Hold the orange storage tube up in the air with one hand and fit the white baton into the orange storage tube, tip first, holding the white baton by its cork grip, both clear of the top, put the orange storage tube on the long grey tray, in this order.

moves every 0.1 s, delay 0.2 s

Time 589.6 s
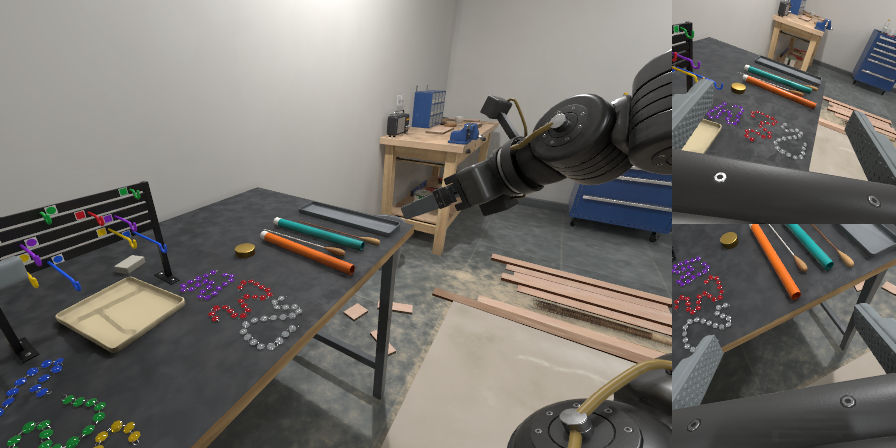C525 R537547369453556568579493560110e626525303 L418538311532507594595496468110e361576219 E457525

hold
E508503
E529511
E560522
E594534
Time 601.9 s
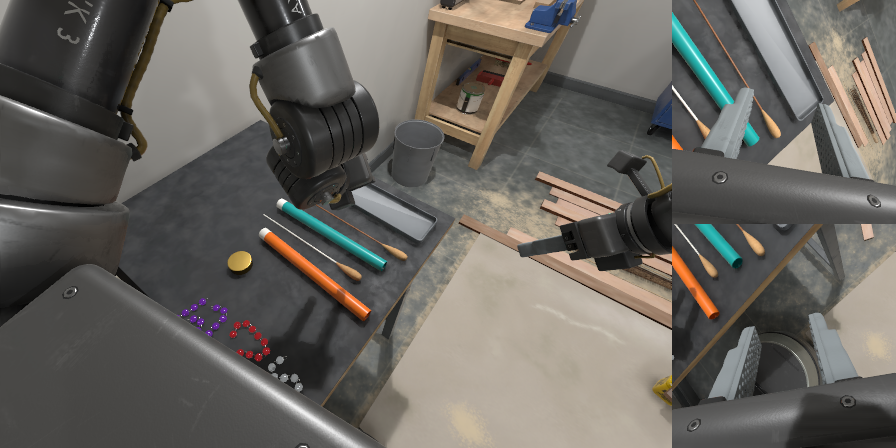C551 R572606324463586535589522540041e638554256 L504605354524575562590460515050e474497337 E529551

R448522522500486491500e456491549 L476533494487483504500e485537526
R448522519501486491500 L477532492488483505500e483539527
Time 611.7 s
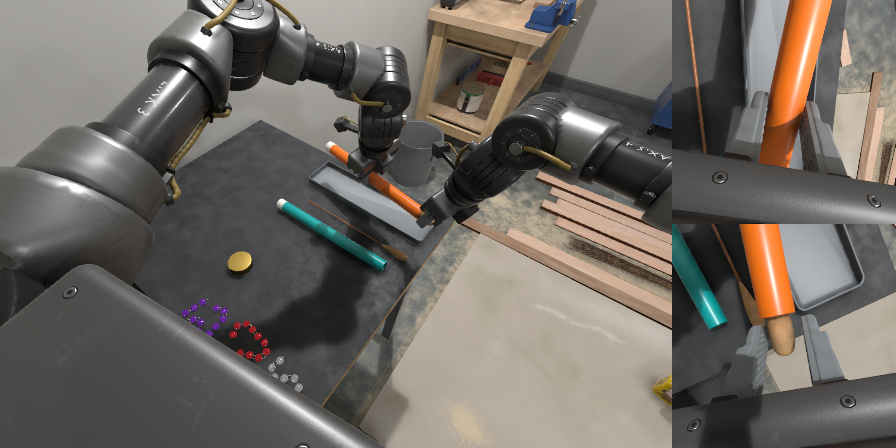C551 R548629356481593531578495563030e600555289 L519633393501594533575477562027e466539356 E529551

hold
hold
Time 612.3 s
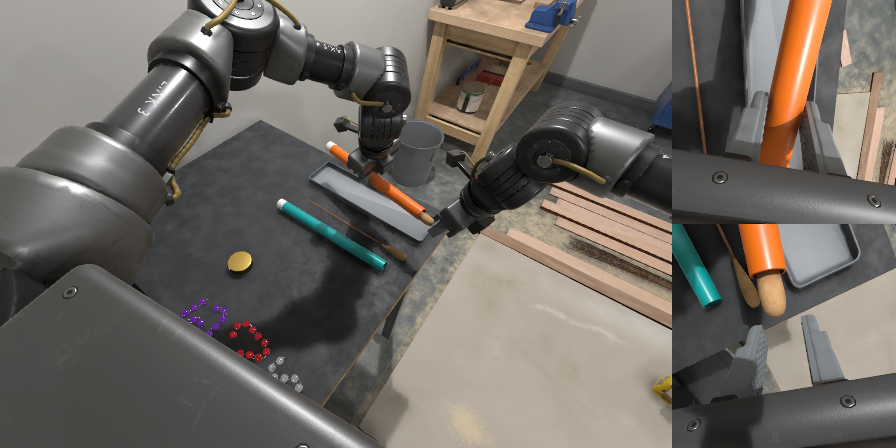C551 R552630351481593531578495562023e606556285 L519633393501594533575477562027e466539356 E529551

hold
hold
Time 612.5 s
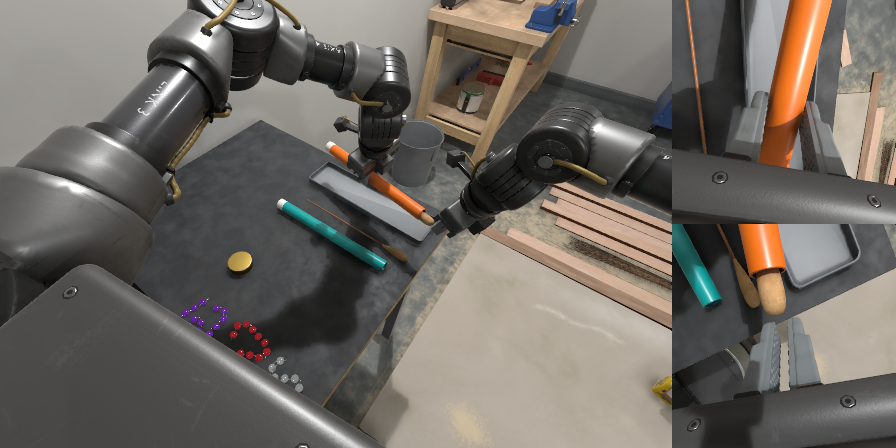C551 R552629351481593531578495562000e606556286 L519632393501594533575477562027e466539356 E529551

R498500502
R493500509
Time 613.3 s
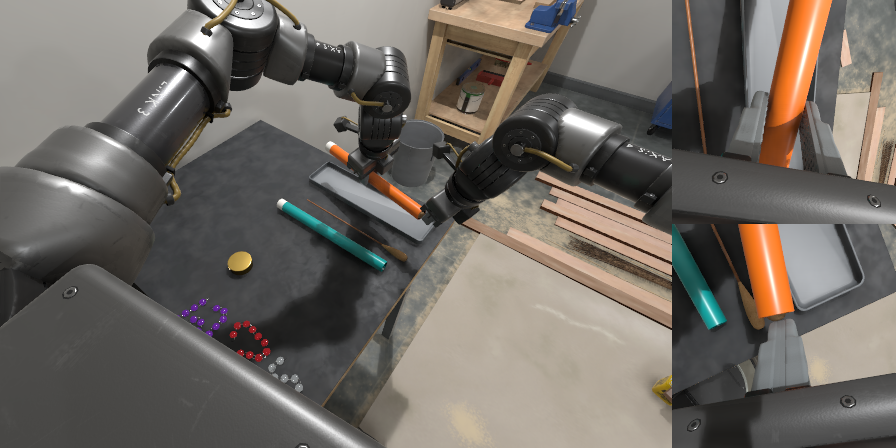C551 R547630358481593531578495562000e597556290 L519633393501594533575477562027e466539356 E529551

R500499499
hold
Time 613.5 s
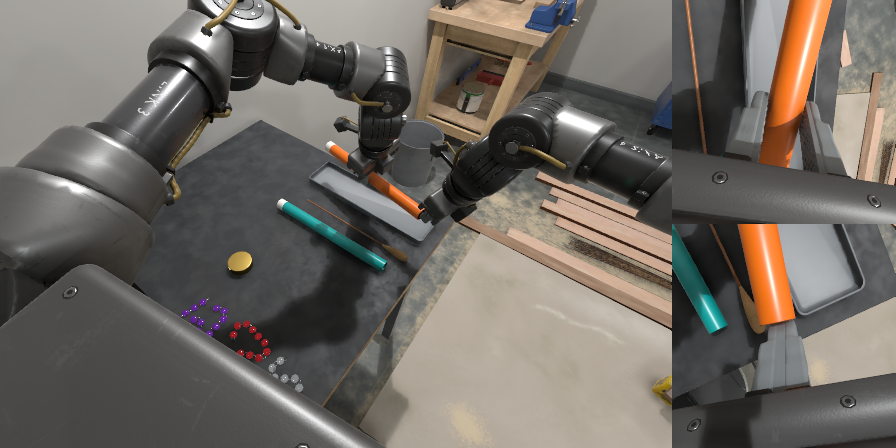C551 R547630359481593530578496562000e597556290 L519633393501594533575477562027e466539356 E529551

hold
hold
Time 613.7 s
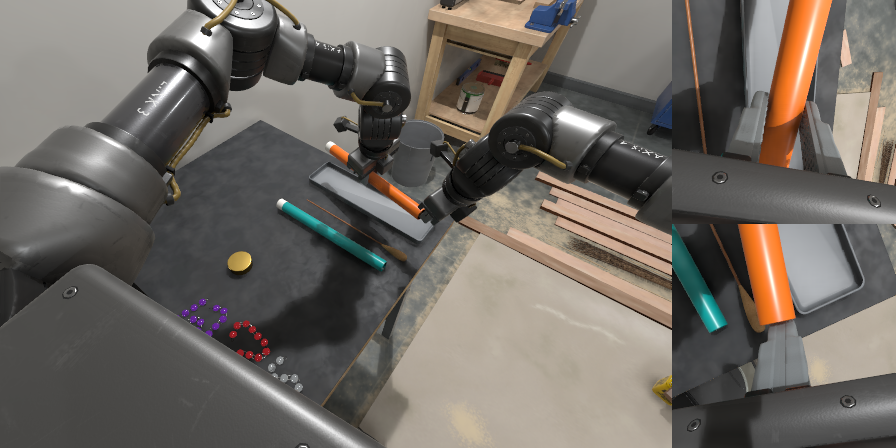C551 R546630359481593531578495562000e596555290 L519632393501594533575477562027e466539356 E529551

R499500500
hold
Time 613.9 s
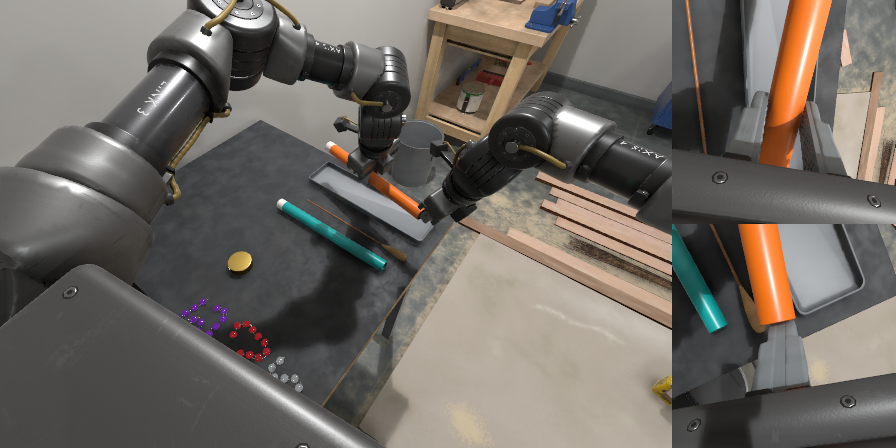C551 R547630359481593531578495562000e597555290 L519632393502594533575477562027e466539356 E529551

hold
R510498485 L502506507500498500500
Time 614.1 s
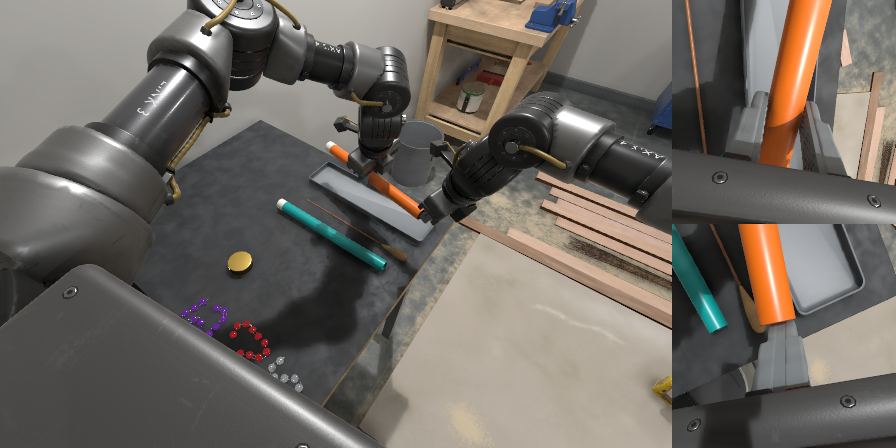C551 R546630359481593531578495562000e596556290 L519632393501594533575477562027e466539356 E529551

R520495470500500500540 L505514514500495502500
R529491457500500500540 L506526516500490504500
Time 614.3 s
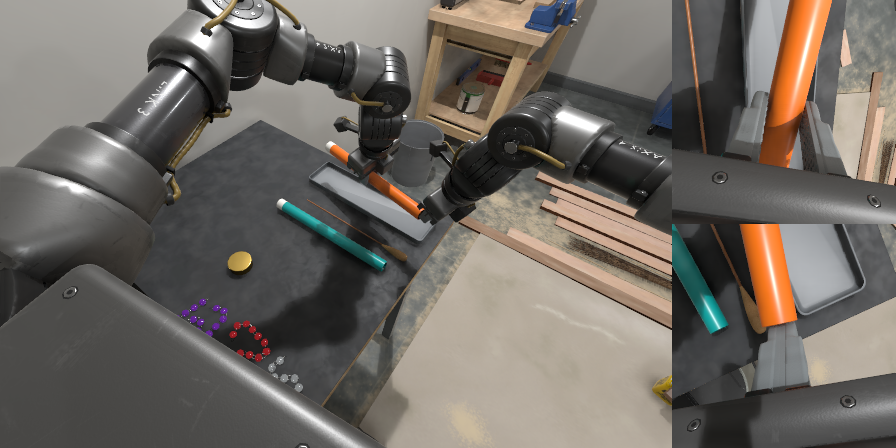C551 R547630357481593531578495563000e598556289 L520633394501594533575477562027e467540356 E529551

R530488453500500500540 L507535513500486506500
R527485452500500500540 L503542509500486505500
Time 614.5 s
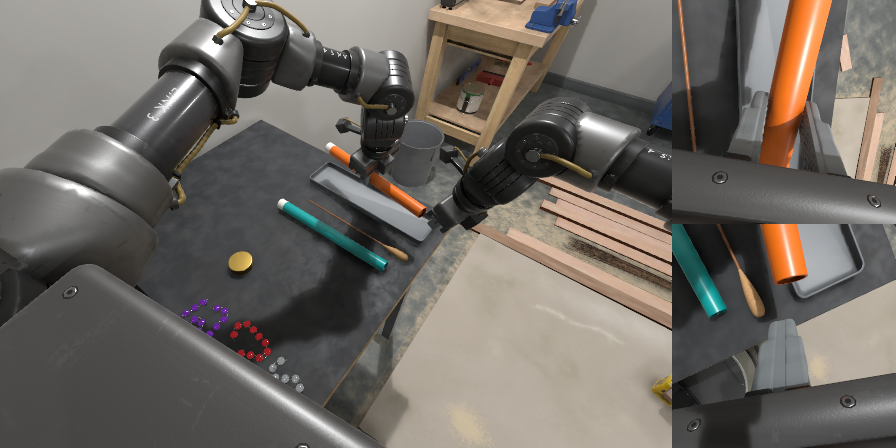C551 R552628350481593531578495562000e607555285 L521637397497595533572479566027e472544355 E529551

R522484454499500500540 L500543505500489504500
R515486463499500500532 L499536503
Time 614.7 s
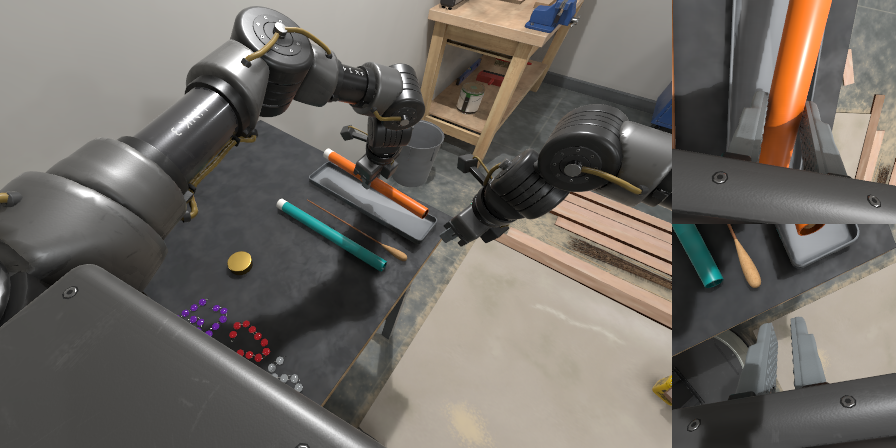C551 R557626341481593531578495562028e615554279 L521645400490594531565482574027e479552353 E529551

R510489473 L499527501501498501500
R506494485 L500517500
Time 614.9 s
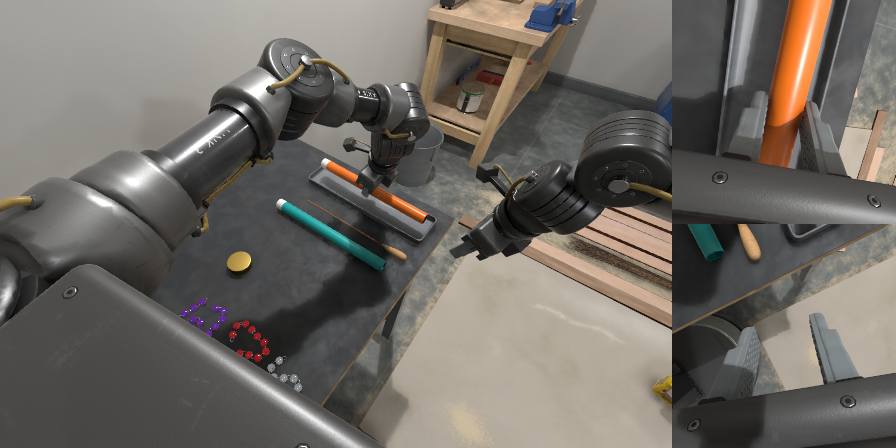C551 R561623333481593531578495562056e621553274 L521653400487594531562484577027e484559351 E529551

R503497494 L500511500
hold
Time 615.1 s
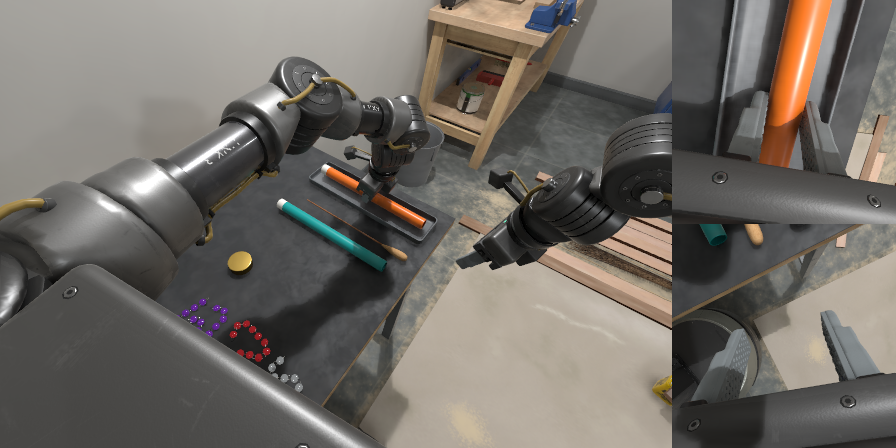C551 R562621329481593531578495562060e624552272 L521657400487594531562483577027e486562350 E529551

hold
hold
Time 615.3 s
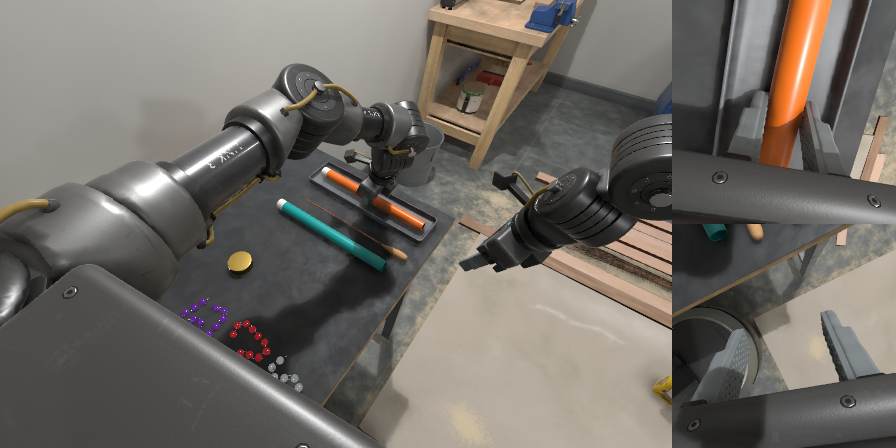C551 R563621329481593531578495562060e624552272 L521658400486594531562483577027e486563349 E529551

L500501500500500500516
hold
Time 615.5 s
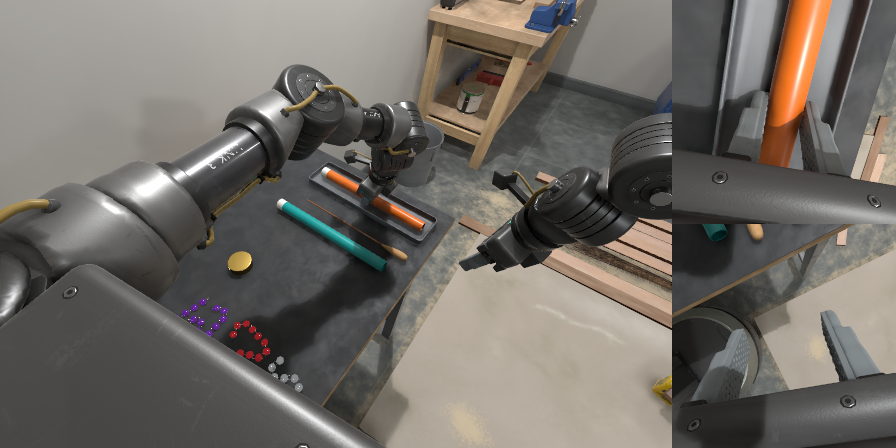C551 R563621329481593531578495562060e624552272 L521658400487594531562483577027e486563349 E529551

hold
hold
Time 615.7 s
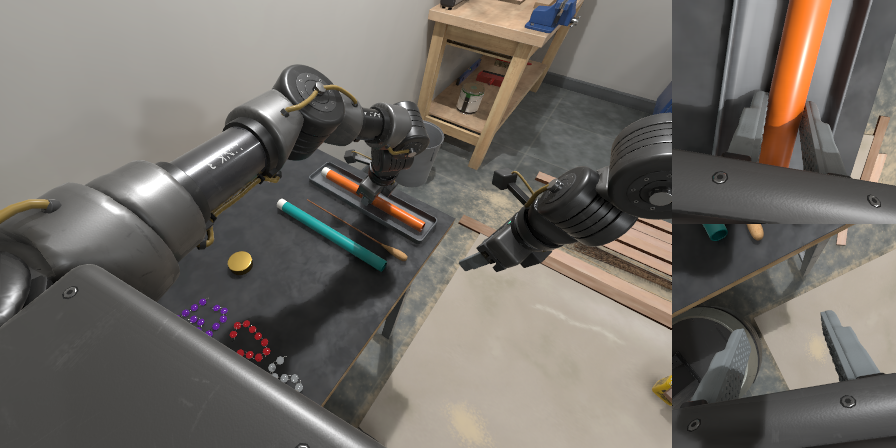C551 R563621329481593531578495562060e624552272 L521658401486594531562483577037e486563349 E529551

hold
hold
